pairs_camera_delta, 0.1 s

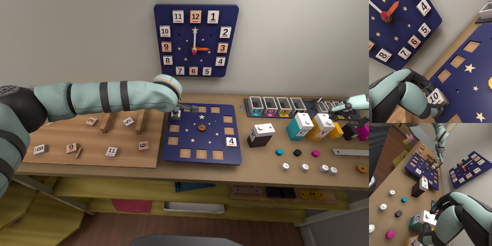R 434 -1 484, 1 61 80, -89 -35 28, 13, tips 14 22 91, 15 57 91, 5 37 62. L -29 -38 620, 1 61 79, -7 79 -61, 27, tips 13 -18 105, 17 -57 106, 3 -58 105. Base. Head 3 44. Camera 540, -1 -61 -79

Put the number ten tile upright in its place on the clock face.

R: position x=+0 y=+0 z=+0 grip=+1 thumb thumb_x=+0 thumb_y=+0 thumb_z=+0 index index_x=+0 index_y=+0 index_z=+0 middle middle_x=+0 middle_y=+0 middle_z=+0 | L: position x=-1 y=+1 z=+2 rotation rx=+0.7 ry=+0.8 rz=-1.3 grip=-15 thumb thumb_x=+0 thumb_y=-15 thumb_z=-3 index index_x=+0 index_y=+10 index_z=-2 middle middle_x=+0 middle_y=+4 middle_z=-1 | base forward=+0 left=+0 turn_left=+0.0 | head pan=+0.1 tilt=+0.0
